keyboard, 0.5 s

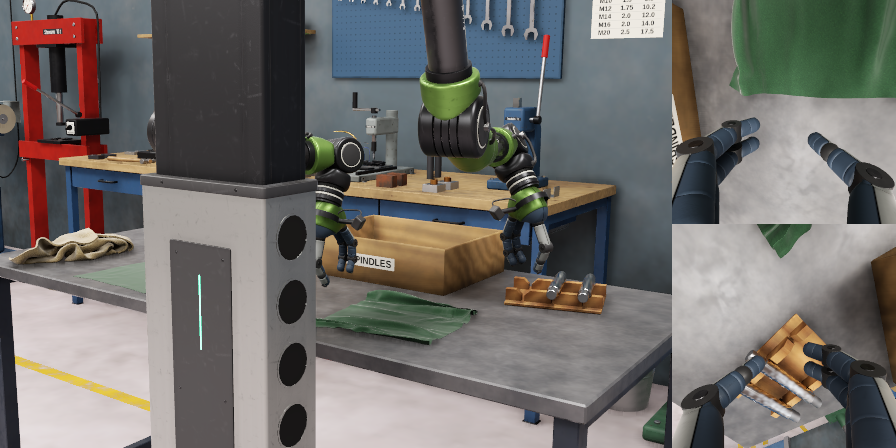R 385 364 1652, 6 99 12, -48 -7 87, 41, tips 0 -30 146, 12 29 146, -12 29 146. L -1 391 1670, 14 97 19, -58 24 -78, 52, tips 0 35 145, 12 -34 147, -12 -34 147. Base. Camera 458, 0 17 99, 100 0 0

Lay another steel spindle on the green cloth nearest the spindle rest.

R> d33 f2 w22 k4 q18 x1 L> a30 f2 s15
